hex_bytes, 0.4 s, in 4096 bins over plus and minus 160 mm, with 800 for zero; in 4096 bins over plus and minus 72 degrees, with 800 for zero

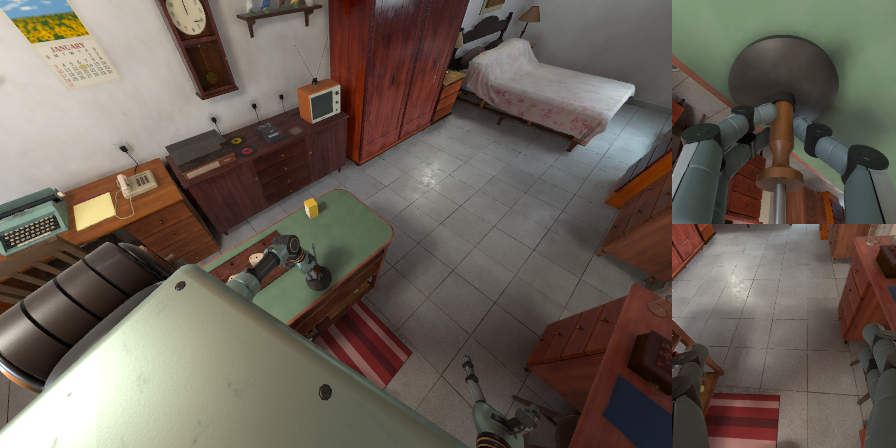R 376 663 29, 58 50 64, 73 3 -68, 126, tips 0 -75 146, 12 74 147, -12 74 147. L -89 849 418, 38 93 3, -6 0 100, 11, tips 0 15 145, 12 -14 146, -12 -13 146. Base. Head 30 52. Camera 907, -1 78 62, 100 1 0

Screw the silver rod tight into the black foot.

8008008008008008000008008008008008008008008008008027F9804750800656E0580088582980077F82780079A819800800800800800
